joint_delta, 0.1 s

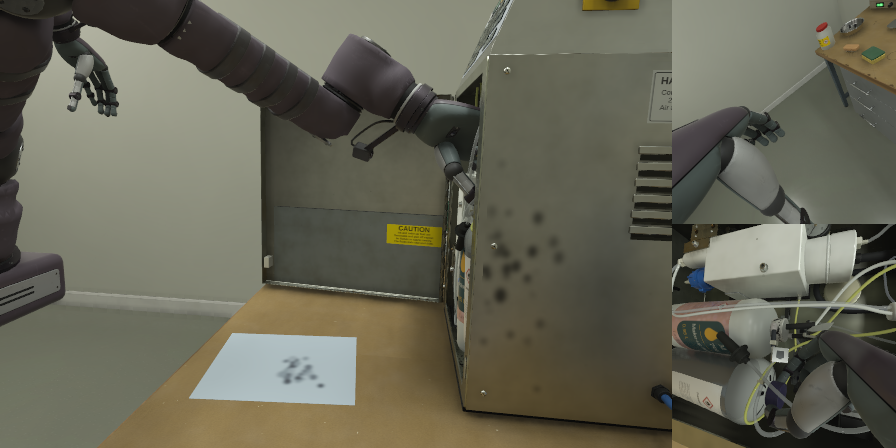R joints -37 -47 -88 106 -128 52 34, 89 -889 234, -55 -47 -69, 64 -77 1, 14, tips 16 20 140, 16 63 140, 7 36 75, -9 33 65, -22 32 59. L joints -27 18 18 94 129 -63 -121, 482 -79 369, 0 0 -100, -100 0 0, 114, tips 15 24 137, 21 -109 141, 4 -109 141, -13 -110 136, -28 -111 118. Torso joints 520. Camera -511 -780 309, 97 15 -17, 16 -99 2

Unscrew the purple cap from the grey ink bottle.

R555483527518507391410486t501520495i502480492m500500496r500501497l500501497
